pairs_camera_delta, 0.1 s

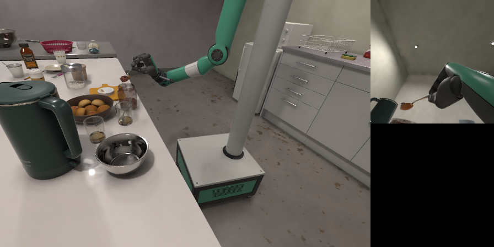R -248 -276 864, -53 44 -72, -8 -88 -47, 0, tips 21 52 152, 25 68 154, 9 56 79. Camera 1185, 8 -83 -55

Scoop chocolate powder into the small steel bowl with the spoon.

position x=+6 y=+11 z=-28 rotation rx=-0.2 ry=-0.5 rz=-0.5 grip=+1 thumb thumb_x=+7 thumb_y=+25 thumb_z=-11 index index_x=+5 index_y=-25 index_z=-12 middle middle_x=+0 middle_y=+0 middle_z=+0
